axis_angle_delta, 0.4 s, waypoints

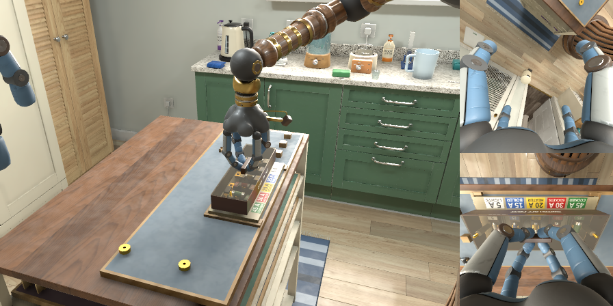R 545 -176 104, 0 0 -100, 58 82 0, 18, tips 0 -19 177, 18 -1 177, -1 19 177, -19 1 177. L 522 553 510, 0 0 -100, 0 -100 0, 195, tips 0 110 179, 110 0 179, 0 -110 179, -110 0 179. Base. Camera 92 719 664, 44 -77 -46, -87 -48 -2

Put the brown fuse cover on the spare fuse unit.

right position: -0.1 0.0 -0.1; rotation: 0.73 -0.68 0.07 0.1; gripper: 0.3; thumb: -0.2 1.0 -0.5; index: -1.3 0.8 -0.7; middle: 0.8 -1.5 -0.9; ring: 1.3 -0.8 -0.7
left position: 0.0 0.0 0.0; rotation: -0.31 -0.95 -0.01 0.1
base: 0.0 0.0 0.0
